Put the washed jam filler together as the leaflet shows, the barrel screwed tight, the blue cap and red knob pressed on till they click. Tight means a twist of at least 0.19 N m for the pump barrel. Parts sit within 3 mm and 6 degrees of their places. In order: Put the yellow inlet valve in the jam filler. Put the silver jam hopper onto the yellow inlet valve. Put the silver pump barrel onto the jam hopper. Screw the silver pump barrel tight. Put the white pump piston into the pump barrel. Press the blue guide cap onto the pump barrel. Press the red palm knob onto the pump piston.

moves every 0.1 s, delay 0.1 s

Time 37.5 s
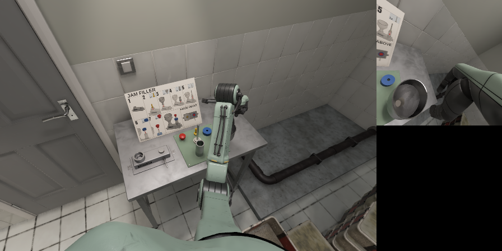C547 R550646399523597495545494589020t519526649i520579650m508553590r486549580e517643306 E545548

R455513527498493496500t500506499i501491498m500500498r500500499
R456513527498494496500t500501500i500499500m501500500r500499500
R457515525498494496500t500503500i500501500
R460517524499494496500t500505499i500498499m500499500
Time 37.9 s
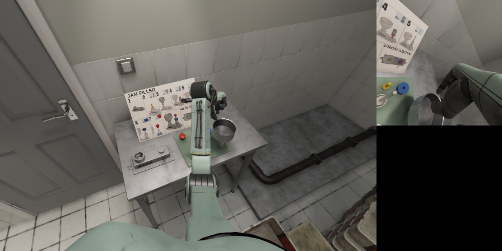C547 R531652411530595493536495593012t520532648i521575650m508553589r486548579e507639311 E545548

R465522521499495497500t501513497i502488497m500500496r500500497
R470526518499496497500t500499500i500502500m499500500r500501500
R477530514499497498500t500497501
R483533510500497499500r500500502
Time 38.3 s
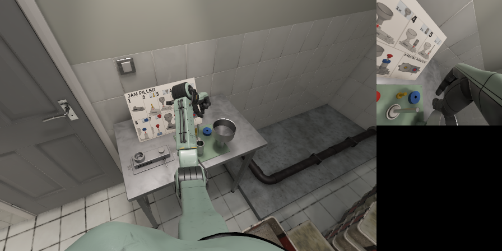C547 R516662420536593493529496596005t520538647i522572649m508552588r486548579e500636313 E545548

R490533507500498499500i499503501m500500501
R494532504
R497531502
R499530501501499500500
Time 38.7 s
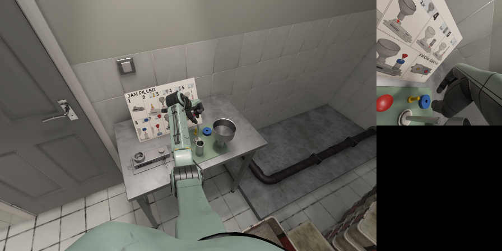C547 R511677423537593492527497596011t520535648i521578650m508552590r486548580e498636313 E545548

R500526500
R501520499
R501511499
hold
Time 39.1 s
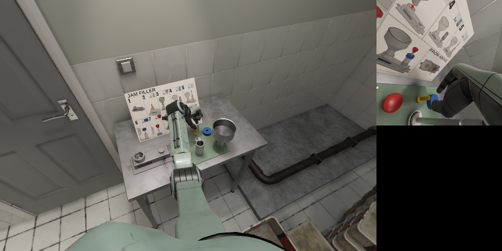C547 R511687423538592493526497596011t520535648i521578650m508552590r486548580e498637311 E545548

R500499500
hold
R500501500
R500506501500500501500
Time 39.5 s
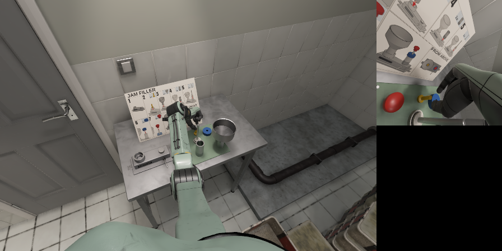C547 R511688423537593493526496596011t520535648i521578650m508552590r486548580e498638311 E545548

R501511502
R501515501
R501517500
R500515500
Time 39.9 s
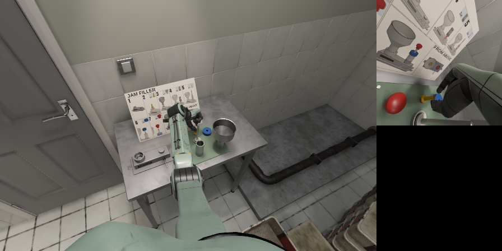C547 R511693423537593493526497596011t520535648i521578650m508552590r486548580e499637312 E545548

R500511500
hold
hold
R500500500
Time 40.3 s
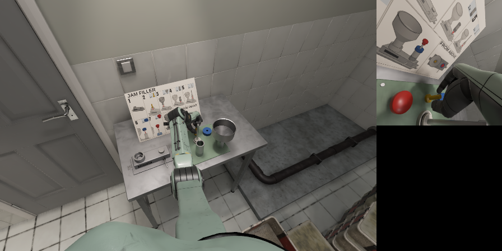C547 R511697424537593493526497596011t520535648i521578650m508552590r486548580e499637312 E545548

hold
Rt500501500i500498500
Rt500505500i501495500
hold
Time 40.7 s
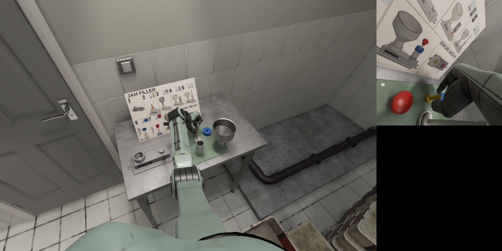C547 R511697424537593493526497596009t520536648i521576650m508552590r486548580e499637312 E545548

Ri501495500
Rt500503500i500495500
Rt500503500i500495500
Ri500495500
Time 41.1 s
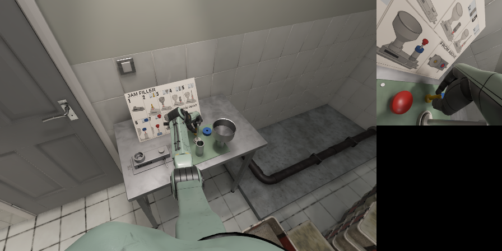C547 R511697424537593493526497596001t520541648i521570650m508552590r486548580e499637312 E545548

Rt500499500i500499500
Rt500503499i501496498m500500499r500500499
Rt500508498i501492497m500499496r500500496
R500498500t501510497i502491497
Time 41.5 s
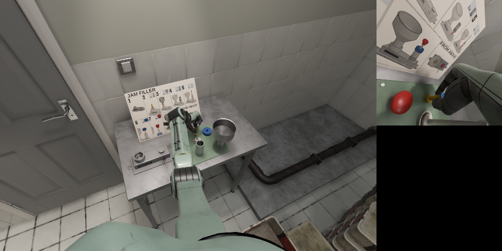C547 R511697424537593493526497596000t520541648i522568650m508552588r486548579e499637312 E545548

R499491499t501510497m500500496r500500496
R495483497i501491497m500500496r500500497
R484479489m500500496r500500497
R472478482500499500500m500500496r500501497
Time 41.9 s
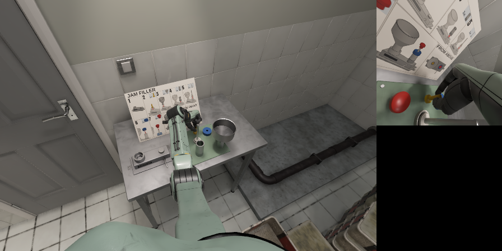C547 R508691421536593494526496596000t519542648i522568650m508552583r487548574e497639310 E545548

R464481477m500500496r500501497
R461484474499499500500
R460487473499499500500m500500496r500501497
R459488473499499500500
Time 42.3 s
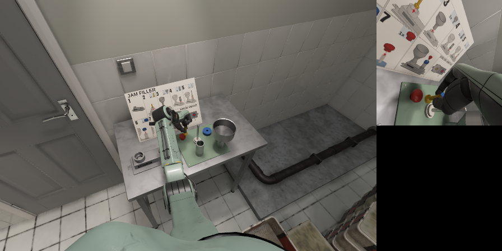C547 R491683410536593495524496597000t519542648i522568650m508552579r486550570e491645302 E545548

R459489473499499500500
R458490473499499500500m500502498r500501498
R458491473499499500500
R459492473499499500500
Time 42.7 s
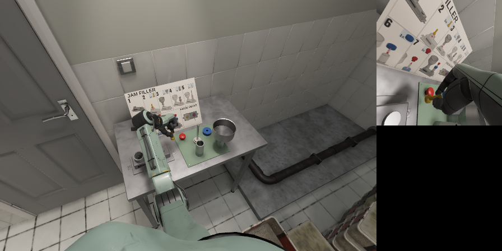C547 R473679398536593496522496597000t519542648i522568650m508554576r486551568e484647295 E545548

R461492474499499500500
R462492475499499500500
R462493475499499500500
R463494476
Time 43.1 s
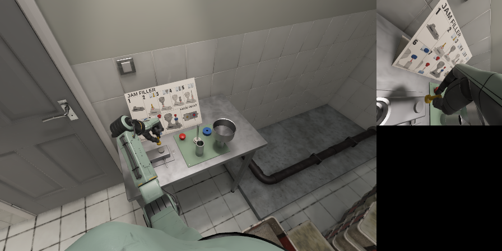C547 R456675387537593496520496598000t519542648i522568650m508554576r486551567e477648290 E545548

R466495478499499500500
R467496478
R469498479
R472501482500499500500
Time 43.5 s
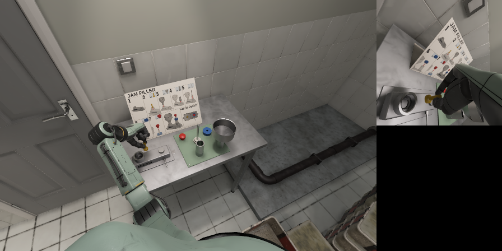C547 R441674377537593496519497598000t519542648i522568650m508554576r486551567e471647286 E545548

R480507487
R490510493
R497507497t502509497r500501500
hold
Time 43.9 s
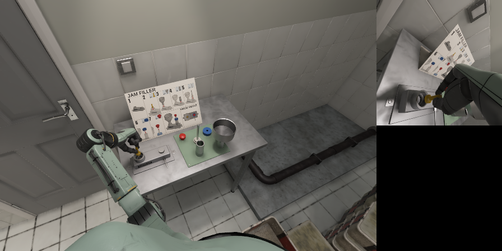C547 R435677373537593497518496598000t519542648i522568650m508554576r486551567e469648284 E545548

hold
hold
hold
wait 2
R499507500502499499500
